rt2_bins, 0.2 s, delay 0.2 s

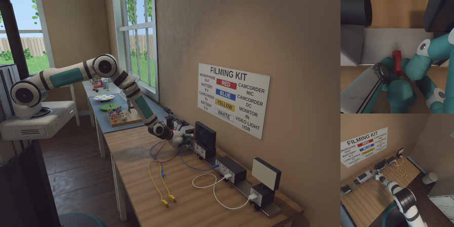R 806 149 38, 76 30 -58, -22 -72 -66, 24, tips 0 24 109, 26 -8 108, 9 7 147, 16 -19 81, -7 -8 146. Base. Camera 626 -966 649, 6 94 -34, 100 -7 -2

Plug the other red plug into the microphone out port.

0 129 128 128 128 128 128 216 128 128 128 128 128 128 126 125 126 128 128 128 130 131 127 128 128 128
